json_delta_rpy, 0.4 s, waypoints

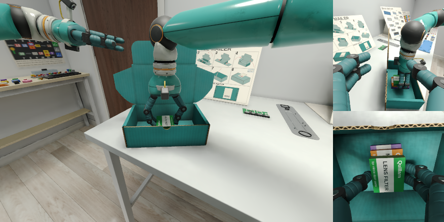R 534 -16 45, 1 0 -100, -2 100 0, 52, tips 0 -36 145, 12 34 146, -12 33 147. L 606 123 264, 0 -98 -21, -100 0 1, 62, tips 0 40 146, 12 -39 146, -12 -39 146. Base. Head -3 27. Camera 200 -5 251, 89 -5 -45, -5 -100 0

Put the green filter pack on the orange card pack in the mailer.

{"right": {"position": {"x": -2.4, "y": -1.5, "z": 55.6}, "rotation": {"roll": 0.0, "pitch": 0.1, "yaw": -0.5}, "grip": 0.52, "thumb": {"thumb_x": 0.0, "thumb_y": -7.7, "thumb_z": 0.0}, "index": {"index_x": 0.0, "index_y": 7.6, "index_z": 0.2}, "middle": {"middle_x": 0.0, "middle_y": 8.6, "middle_z": 0.2}}, "left": {"position": {"x": 0.0, "y": 0.0, "z": 0.1}, "rotation": {"roll": 0.6, "pitch": -0.2, "yaw": -0.1}, "index": {"index_x": 0.0, "index_y": -0.3, "index_z": 0.0}, "middle": {"middle_x": 0.0, "middle_y": -0.3, "middle_z": 0.0}}, "base": {"forward": 0.3, "left": -0.1, "turn_left": 0.0}, "head": {"pan": -0.4, "tilt": -0.4}}
